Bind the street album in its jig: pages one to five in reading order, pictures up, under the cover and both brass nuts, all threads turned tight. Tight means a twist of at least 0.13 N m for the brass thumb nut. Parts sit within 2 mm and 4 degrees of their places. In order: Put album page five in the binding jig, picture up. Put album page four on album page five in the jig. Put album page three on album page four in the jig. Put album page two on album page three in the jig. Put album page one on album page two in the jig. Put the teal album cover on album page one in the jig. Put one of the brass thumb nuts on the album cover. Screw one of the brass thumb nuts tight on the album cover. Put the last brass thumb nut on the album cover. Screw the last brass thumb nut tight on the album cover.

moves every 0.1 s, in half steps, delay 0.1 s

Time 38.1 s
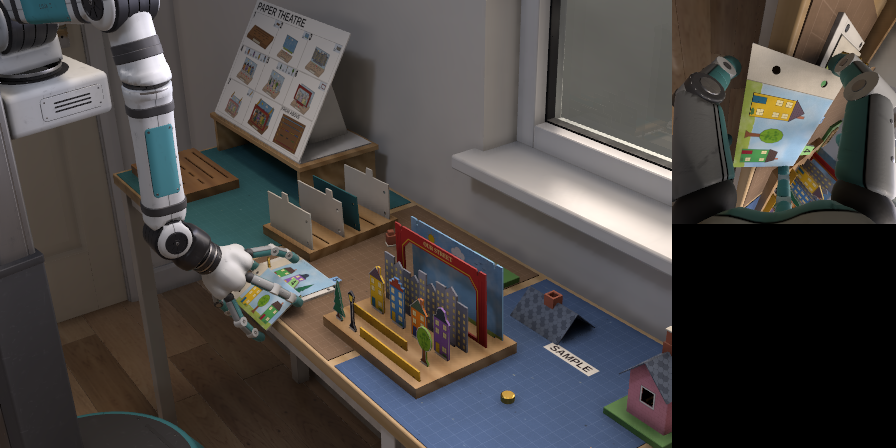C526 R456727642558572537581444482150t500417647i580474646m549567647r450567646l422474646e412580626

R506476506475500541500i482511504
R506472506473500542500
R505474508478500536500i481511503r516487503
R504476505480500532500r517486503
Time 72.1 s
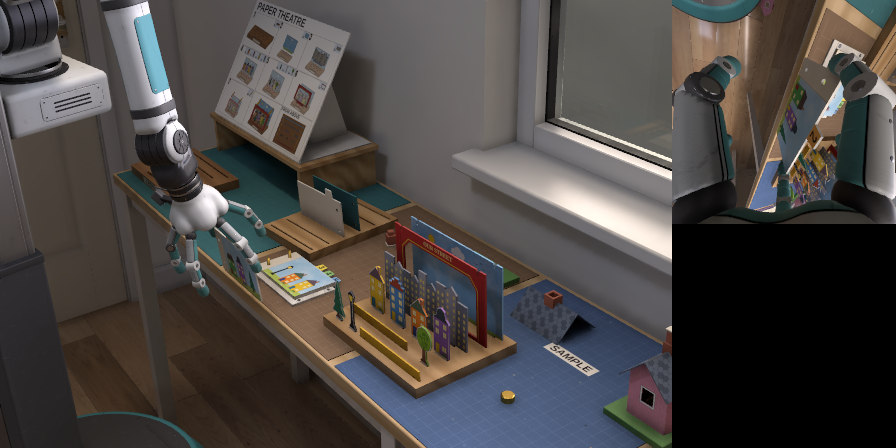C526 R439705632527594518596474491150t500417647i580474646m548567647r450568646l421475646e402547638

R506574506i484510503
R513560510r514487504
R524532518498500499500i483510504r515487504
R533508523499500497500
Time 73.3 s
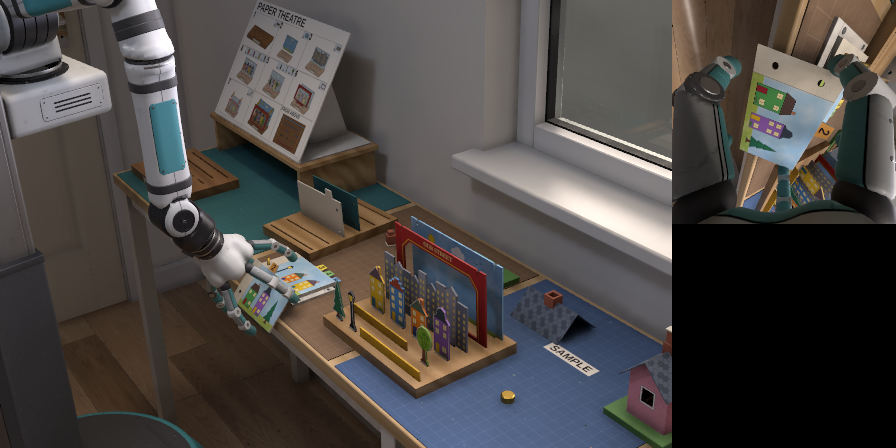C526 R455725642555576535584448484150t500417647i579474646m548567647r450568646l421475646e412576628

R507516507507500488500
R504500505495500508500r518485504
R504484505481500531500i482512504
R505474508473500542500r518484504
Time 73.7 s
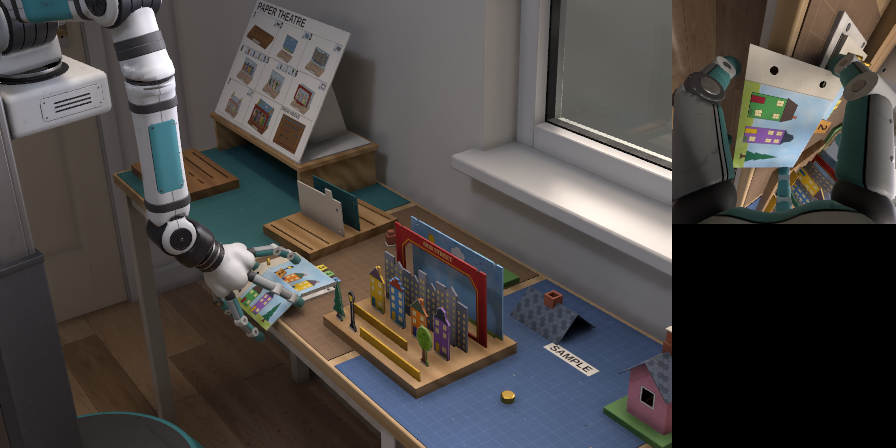C526 R456726643551580533586451485150t500417647i580474646m548567647r450568646l421475646e415575631

R505472508475500541500i481512504
R506474506478500536500
R505478503479500529500
R507480504483500523500i480512504r518484504
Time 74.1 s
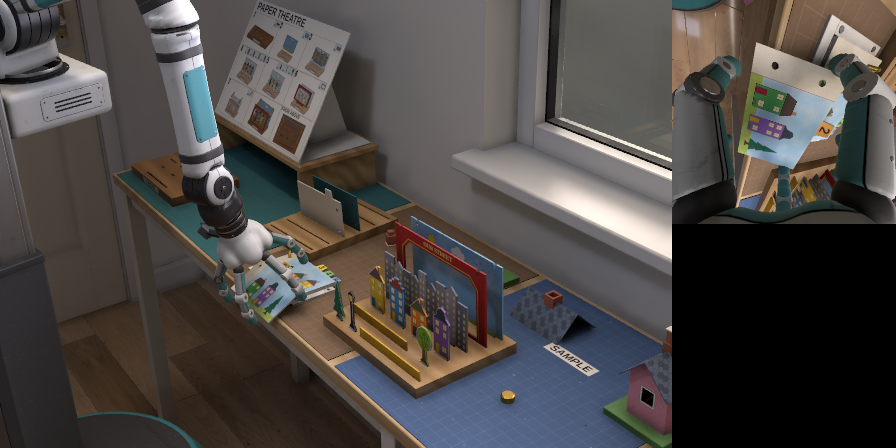C526 R457721643527595517596474492150t500417647i580474646m548567647r451568646l421475646e419563645

R506484506488500519500i479512504
R504488505492500514500r518483504
R502492504495500508500
R502492504496500507500i478512504r519483504
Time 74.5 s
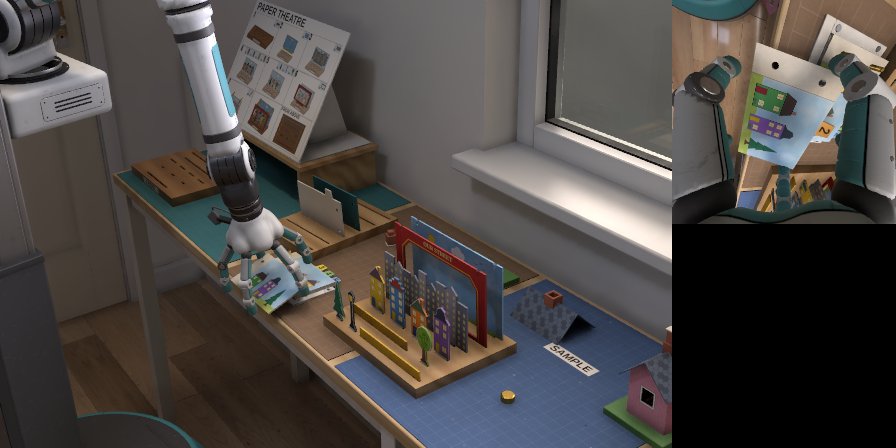C526 R458719644516598511599484493150t500417647i580474646m548567647r451568646l421475646e421560651

R501492503495500508500
R501492503495500508500
R502492504495500508500
R502492504495500508500i477513503r519483503
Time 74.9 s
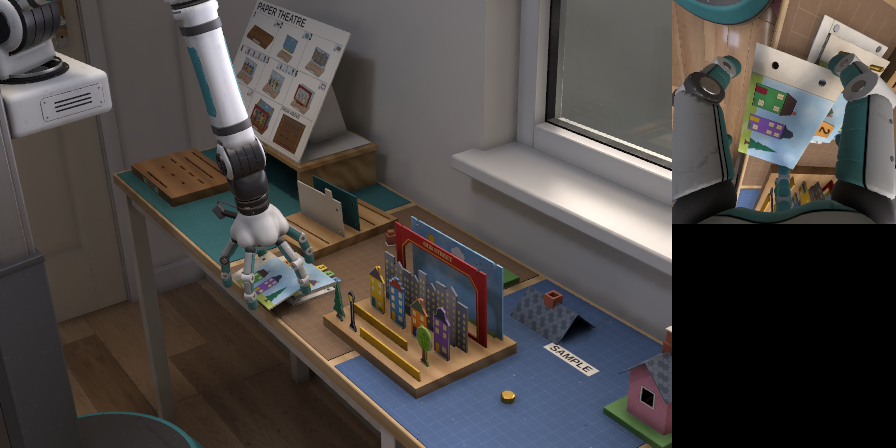C526 R459717644510599507599490494150t500417647i580474646m548567647r451568646l421475646e422559654

R503492507493500507500
R509492515494500510500r519482503
R514492523492500514500i477513504
R516492524492500514500
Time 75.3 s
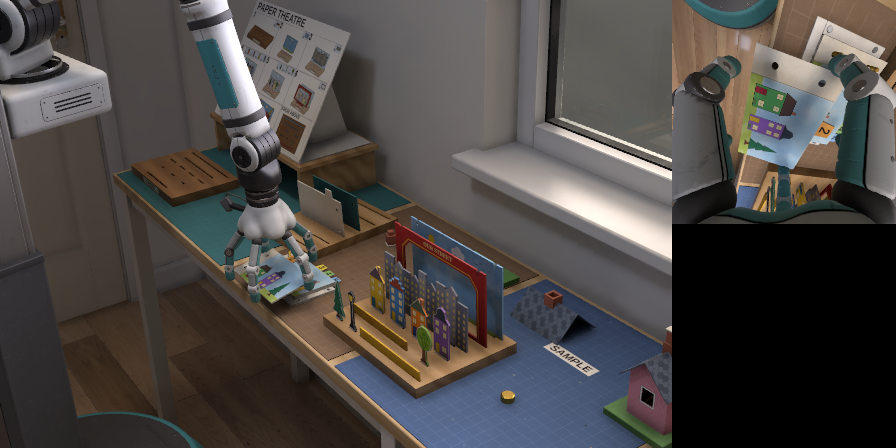C526 R460716647504600503600497494150t500417647i580474646m548567647r451568646l421475646e423558657

R518492528490502513500i476513504r520482504
R527496543490500513500
R533502556493500512500
R527508548495500508500
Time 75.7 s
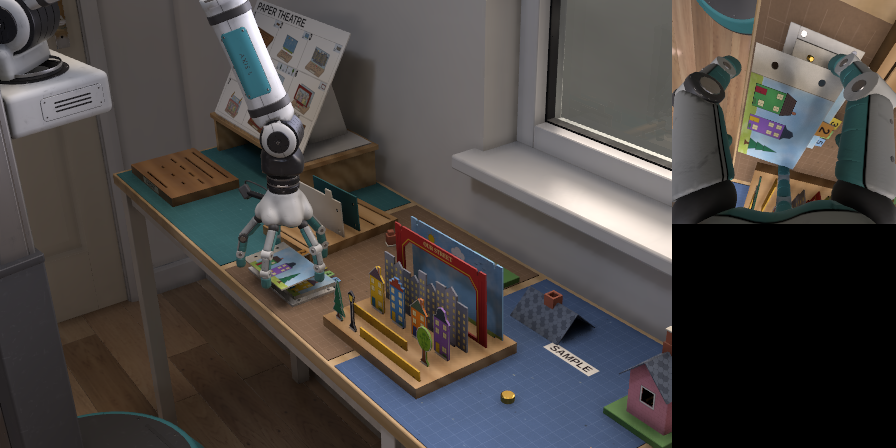C526 R467715656492600495600507494150t500417647i580474646m548567647r451568646l421475646e428561669

R515512528497500505500i475514504
R505506510r521482504
R499500502
R497496501500500500500i475514504r521481504
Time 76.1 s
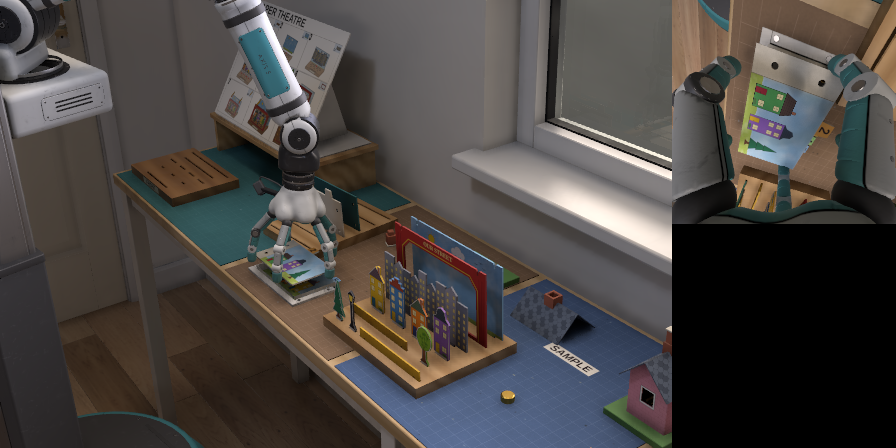C526 R469717660490599493599510494150t500417647i580474646m548567647r450568646l421475646e430564672

hold
R497498501i474514504
Rr522481504
hold
Rr522480503
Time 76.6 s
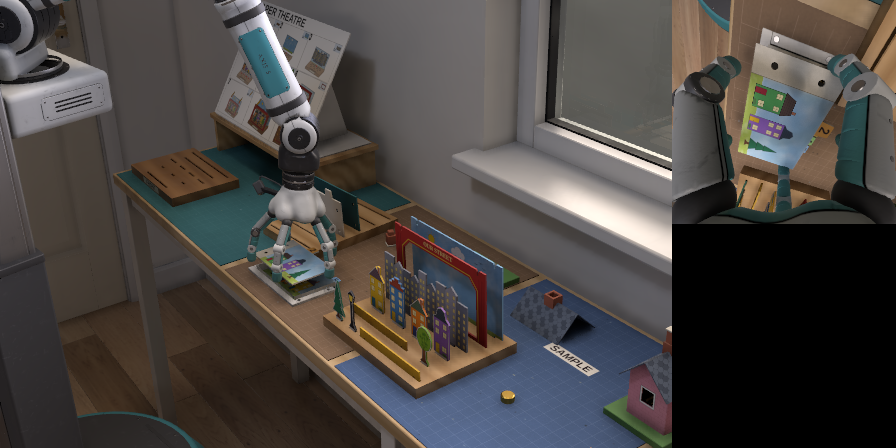C526 R469717660490599493599510494150t500417647i579474646m548567647r450568646l421475646e430564672

R496498500
hold
hold
R502502501r523480503
R503504502499500502500i473515503
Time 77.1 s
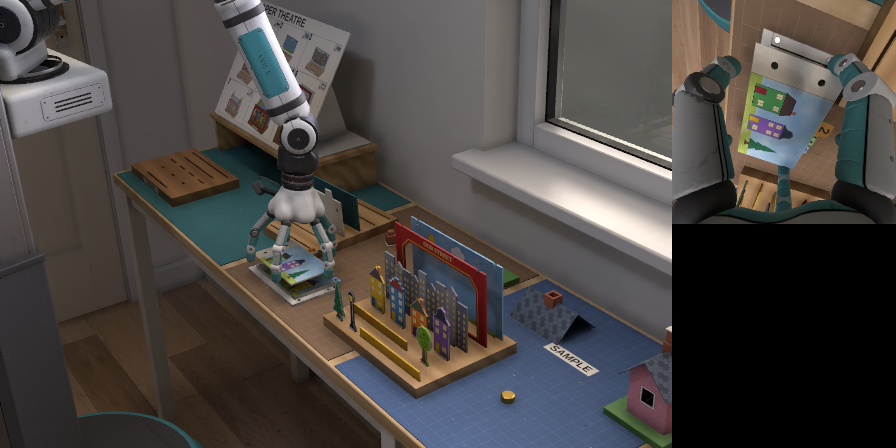C526 R469717660490599493599510494150t500417647i580474646m548567647r451567646l421475646e430564672

R502506504
R502506504
R501506503500500500500i473516503
R499506502
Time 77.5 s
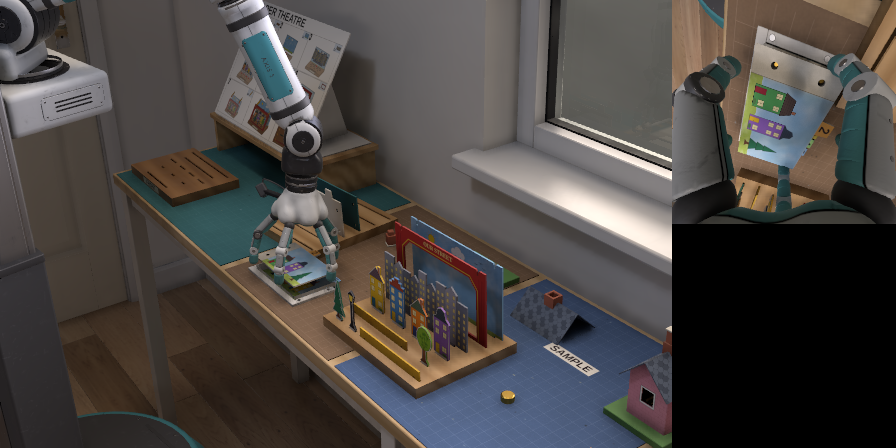C526 R470719660488599493599511494150t500417647i580474646m548567647r451568646l421475646e431567673

R497506501
R497508501501500498500i472516503r524479503
R497512498502500497500
R495514497504502493500t500498500i474516504m501502500r523481504l498499500
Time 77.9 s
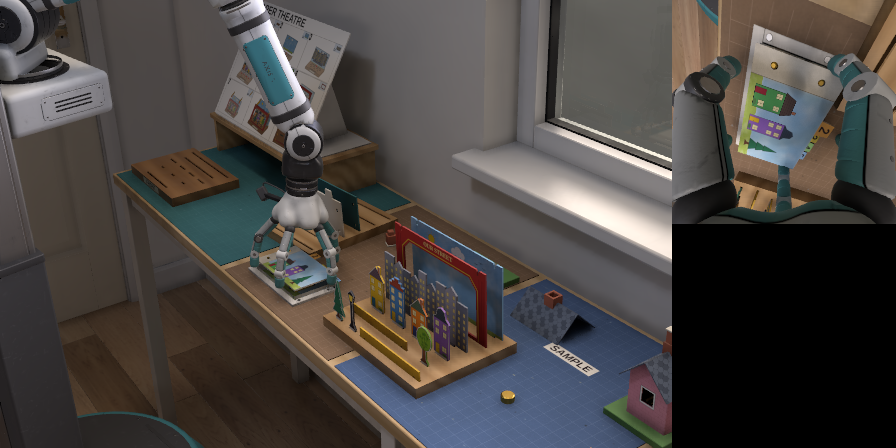C526 R470722660489599493599510494150t500417647i580474646m548567647r451567646l421475646e432568672

Rt500496500i476515505m503504500r522483505l496499500
R494500499t500498500i474516505m501501500r522481505l499499500
Rt500496500i478515506m502503500r520484506l497499500
R496498500t500499500i477515506m500501500r520483506l500500501
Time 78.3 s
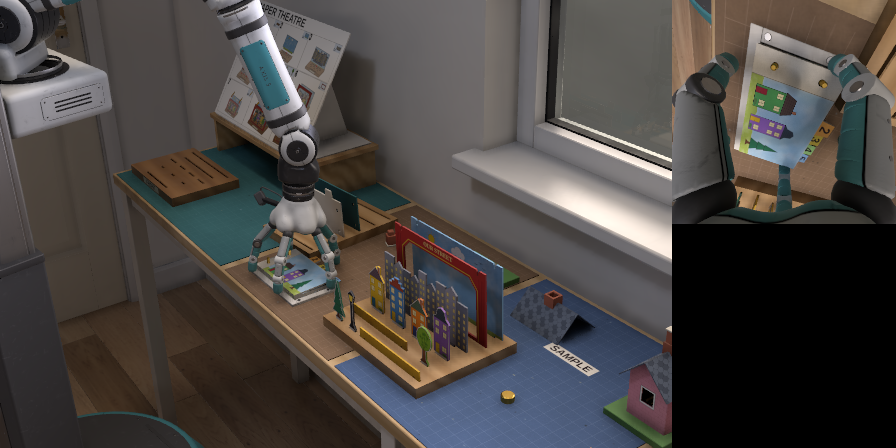C526 R469723660492600495599508493154t500414647i580474647m550569647r451569647l418473646e432568671

R497498498t500496500i481513507m502503500r518486507l496499500
Rt500494498i485511505m504505498r514489505l494498498
Ri486510504r513490504
Ri487509504r511491504
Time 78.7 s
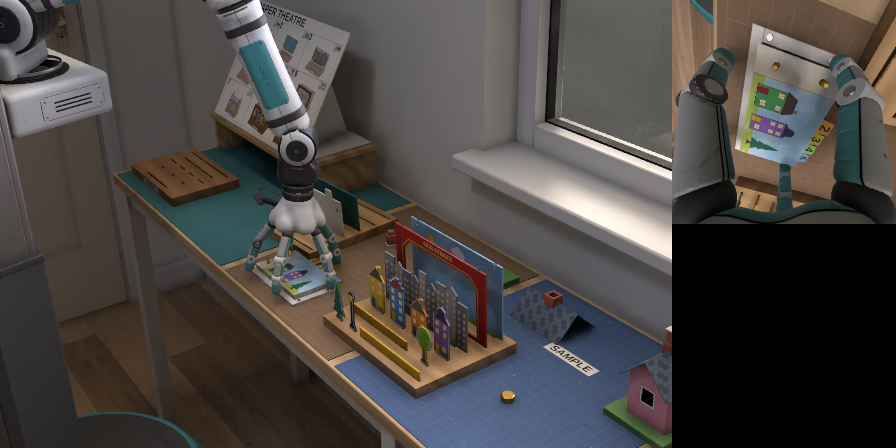C526 R469723660492600495599508493158t500408645i582475648m554575645r451570649l412472645e431568671

Ri489508503r510492503
Ri490508503r509493503
Ri491507503r507494502
Ri492506502r506496501
Ri494504502r505496501
Ri495503501r504497501
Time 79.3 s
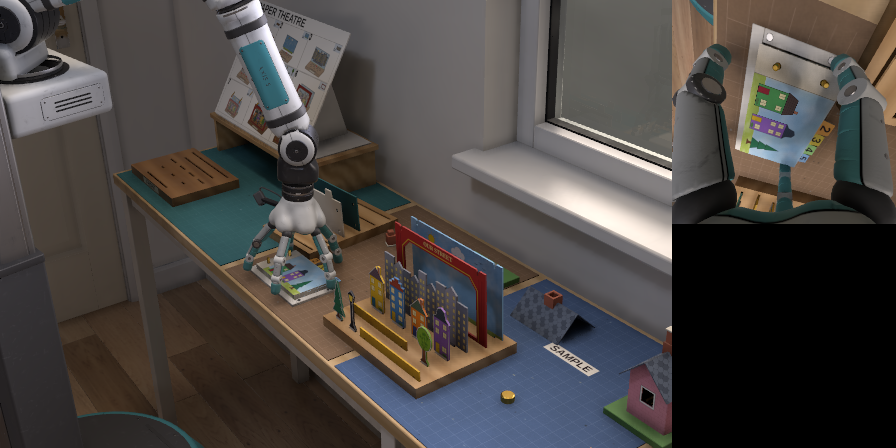C526 R469723660492600495599508493158t500406645i583476648m555576645r451571648l411471645e432568671

Ri496502501r503498501
Ri497501500r502499500
Ri498501500r501500500
Ri499500500r500501499
Ri501499500r499501499
Ri502499500r498502499
Ri502499499r497502499
Ri503498498r496503498
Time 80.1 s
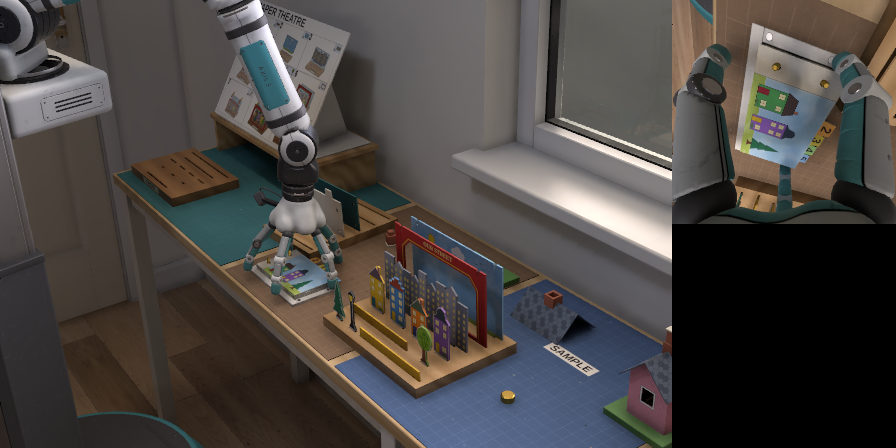C526 R469723660492600495599508493158t500406645i585474647m555576645r449573646l411471645e432568671

Ri504497498
hold
Rr499501500
hold
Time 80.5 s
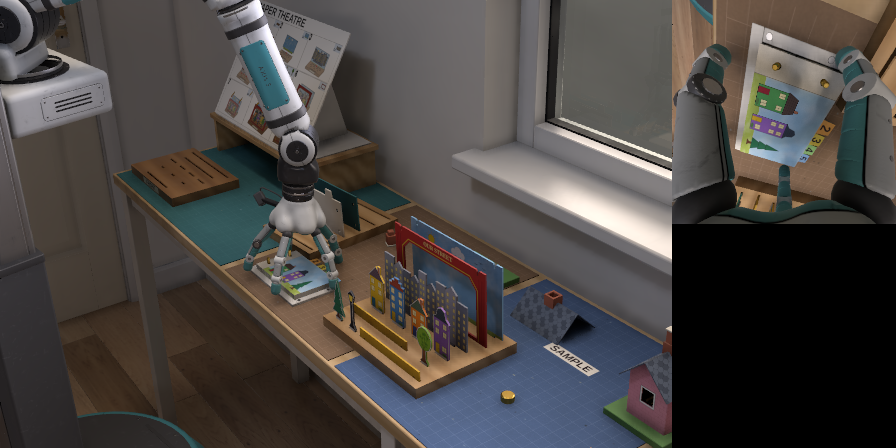C526 R469723660491600495599508493158t500406645i589471645m555576645r446576645l411471645e432568671

hold
R496480500501500498500
R494458499503500495500
R492436497506498490500
R490426496508498486500
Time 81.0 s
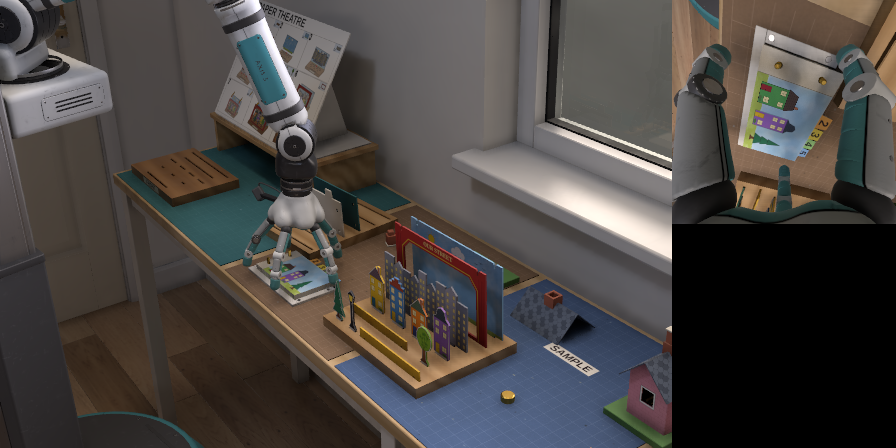C526 R469717660494600497600505494158t500406645i589471645m555576645r446576645l411471645e428560670

R493450496
R495484497502500497500
hold
R499498502
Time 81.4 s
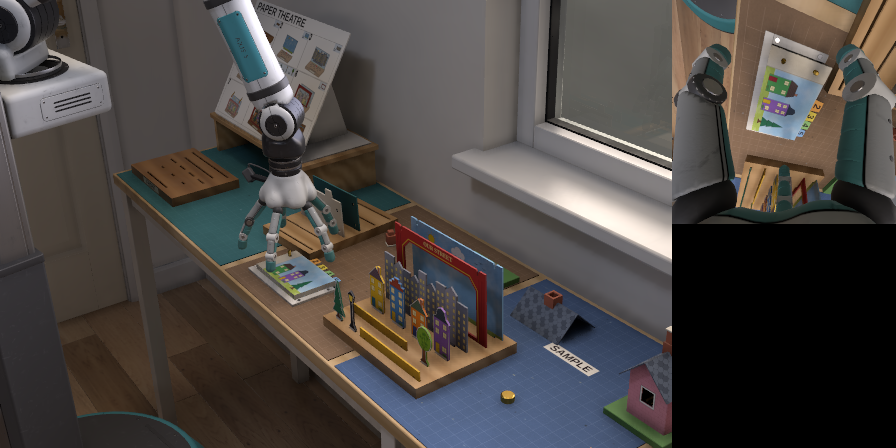C526 R468709659500600500600500494158t500406645i589471645m555576645r446576645l411471645e424555669

R498492503500496500500
R497464508501476498500
R496434514502454497500
R492412521505434496500
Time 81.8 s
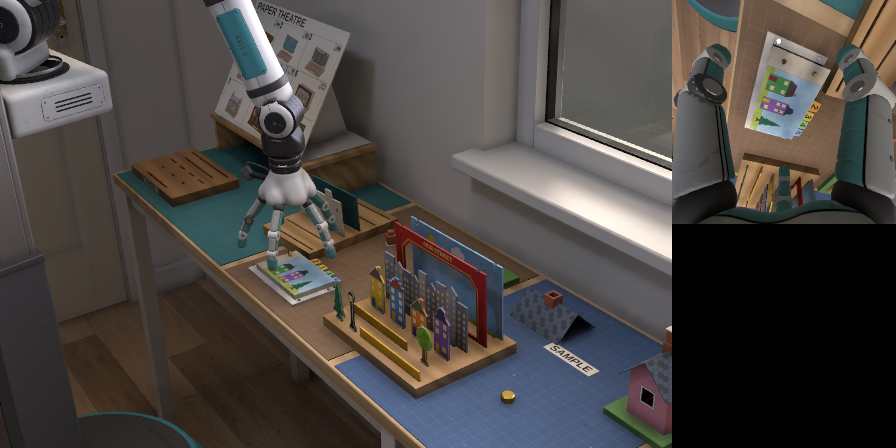C526 R468704660501600501600499507158t500406645i589471645m555576645r446576645l411471645e420549671

R491404522505418496500
R492430524507412497500
R493468526507412500500
R492492528507410500500
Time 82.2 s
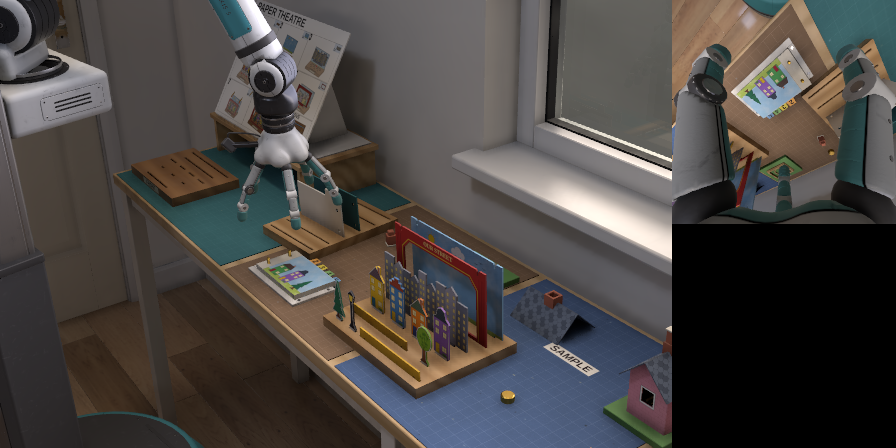C526 R467688665502600505582495557158t500406645i589471645m555576645r445576645l411471645e413539673

R493498531507408500500
R491498532508408503500
R492498535508408503500
R492500535507408504500
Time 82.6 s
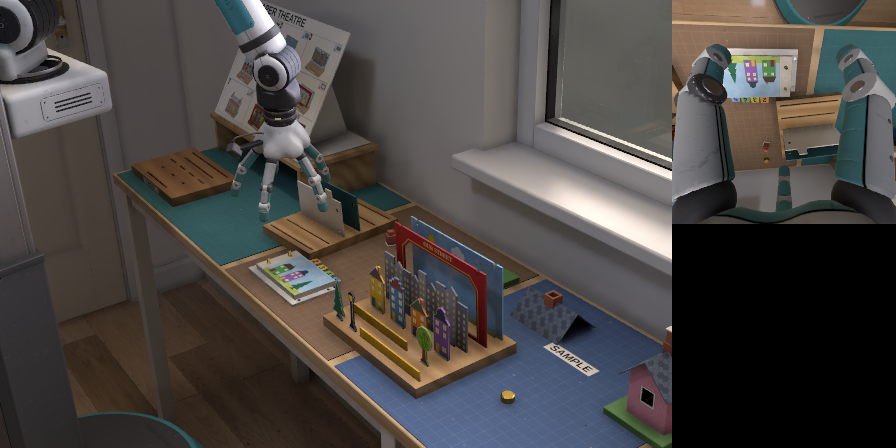C526 R465687673495599510518491598158t500406645i589471645m555576645r445576645l411471645e414539676

R492500535507408504500
R491498532506408506500
R491498532503408507500
R491498532503410507500
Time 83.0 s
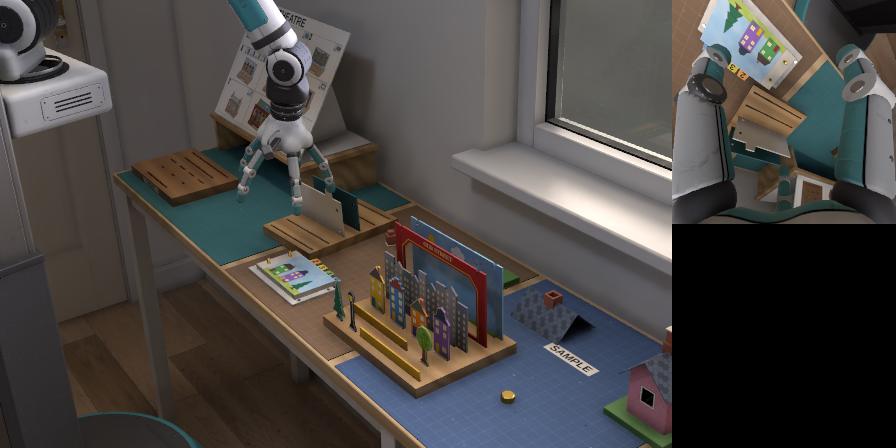C526 R464687679485599508458486590158t500406645i589471645m555576645r445576645l411471645e416541680

R493498531501410506500
R494498529500408507500
R492500528497410508500
R492508524499426506500
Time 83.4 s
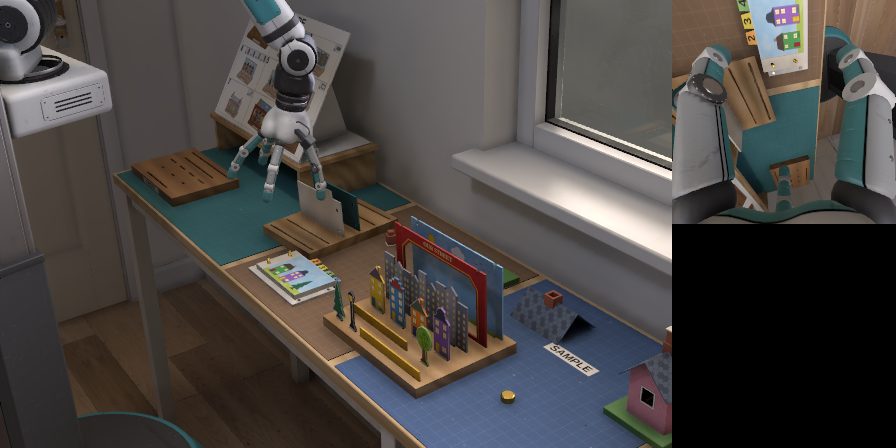C526 R462687686478597496411482541158t500406645i589471645m555576645r445576645l411471645e417542687

R493514519498444503500
R495512511499468502500
hold
hold
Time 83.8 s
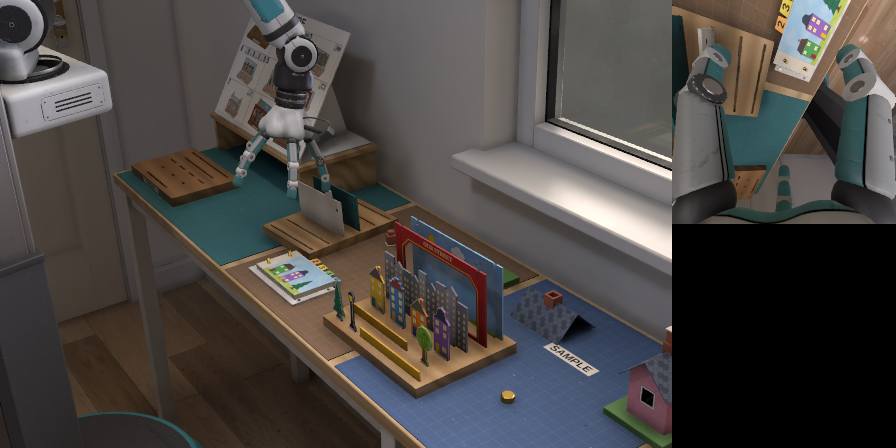C526 R461689690479597485402479500158t500406645i589471645m555576645r445576645l411471645e418544693

hold
R498520499
R498540499
R498548499
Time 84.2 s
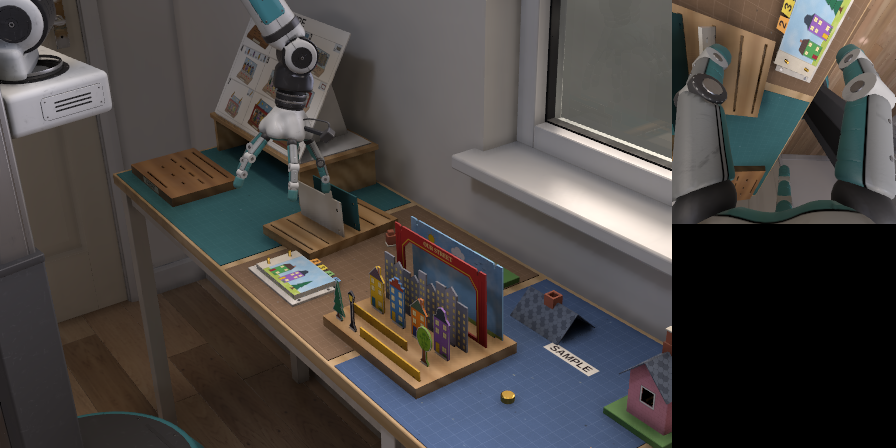C526 R461693690479597485402479500158t500406645i589471645m555576645r445576645l411471645e421547694

R500544500
R504528505
R511510509
R513502513
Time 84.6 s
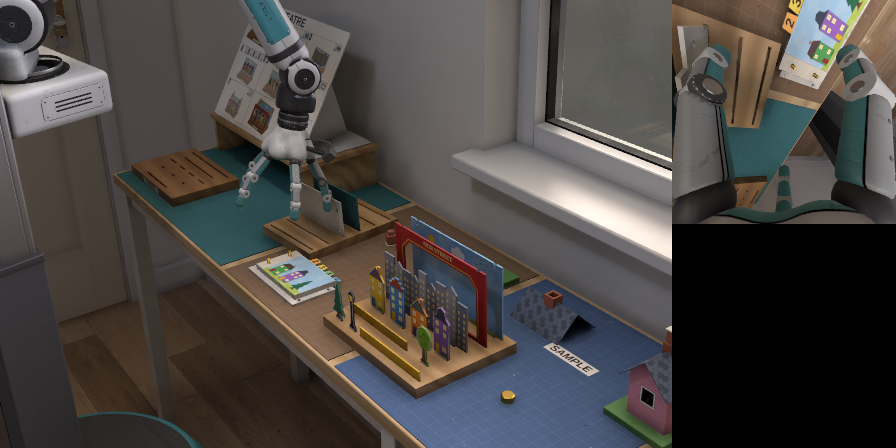C526 R463701691479597485402479500158t500406645i589471645m555576645r445576645l411471645e424553695

R515500514
R518498513
R519498514
R520498517
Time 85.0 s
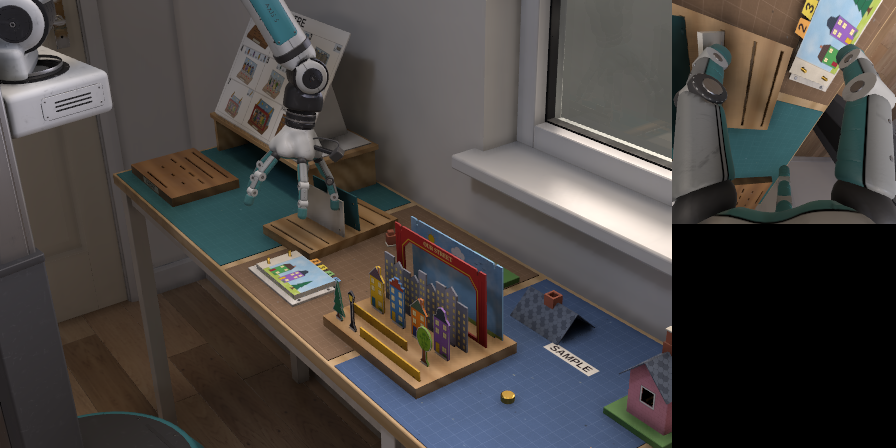C526 R466701694479597485402479500158t500407645i589471645m555576645r445576645l411472645e426555696

R522498518
R522498518
R521498515t500498499
R521498515t500497499l498497499
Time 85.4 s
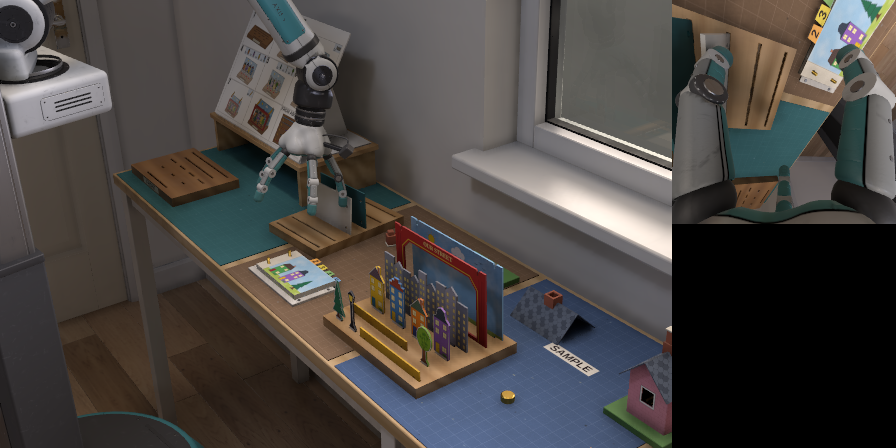C526 R470701697479597485402479500158t500408645i589471645m555576645r445576645l413473645e426557698

R523498517
R521498515l497497499
R519498514t500498499l497497499
R513498510l497496498
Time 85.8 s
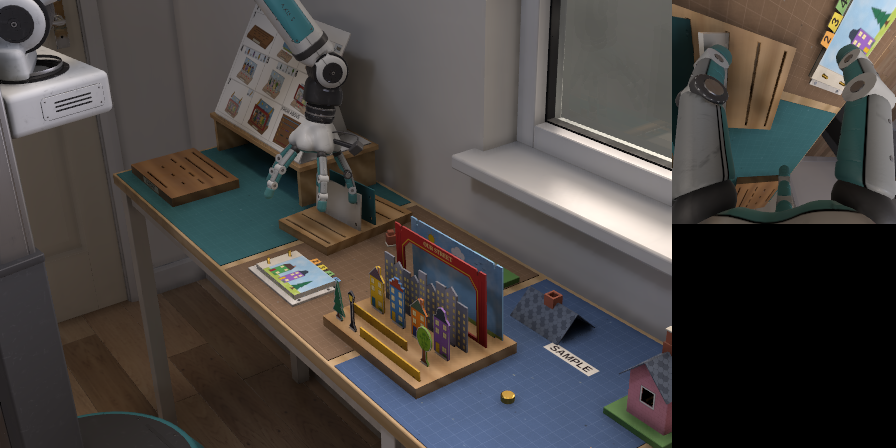C526 R475701701479596485402478500158t500407645i589471645m555576645r445576645l413472646e428559700

Rl497497498
Rt500498499
Rl496497498
hold
